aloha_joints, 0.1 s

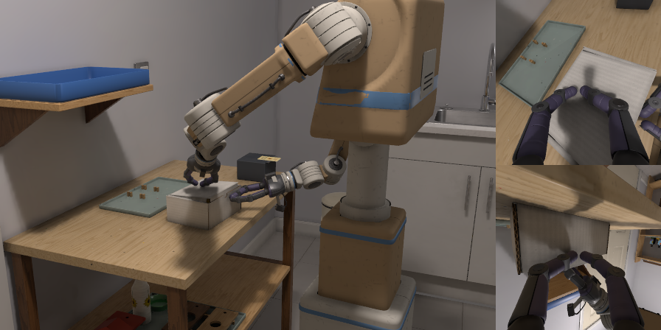R joints 25 17 -105 70 51 -7 -43, 389 -22 67, 77 59 -23, -61 79 0, 3, tips 0 -9 145, 0 10 146. L joints 52 16 -83 73 -22 -24 141, 497 -1 102, 48 -53 -70, -83 -52 -18, 4, tips 0 11 146, 0 -10 146. Torso joints 650. Base. Camera -294 1259 574, 43 -86 -27, -89 -45 0
[0.901, 0.273, -1.441, 1.279, -0.380, -0.427, 2.461, 0.03, 0.000, 0.011, 0.146, 0.000, -0.010, 0.146, 0.441, 0.305, -1.836, 1.218, 0.889, -0.130, -0.746, 0.02, 0.000, -0.009, 0.145, 0.000, 0.010, 0.146, 0.650, 0.000, 0.000, 0.000]

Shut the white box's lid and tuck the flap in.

[0.881, 0.264, -1.452, 1.251, -0.356, -0.414, 2.438, 0.08, 0.000, 0.016, 0.148, 0.000, -0.010, 0.146, 0.443, 0.303, -1.834, 1.214, 0.886, -0.129, -0.743, 0.03, 0.000, -0.011, 0.147, 0.000, 0.010, 0.146, 0.650, 0.000, 0.000, 0.000]
